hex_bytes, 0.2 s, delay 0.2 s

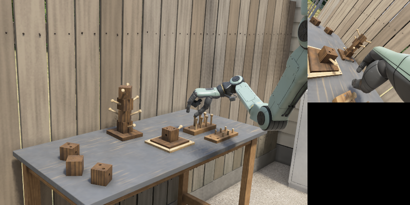R 217 441 1609, -44 89 11, -89 -45 2, 13, tips 20 34 148, 21 79 150, 8 52 90, -14 48 79. Camera 569, 1 24 97, 100 -4 0

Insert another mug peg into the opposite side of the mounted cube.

71D7C08009166E4748E3B800800800800800800800800800800800800
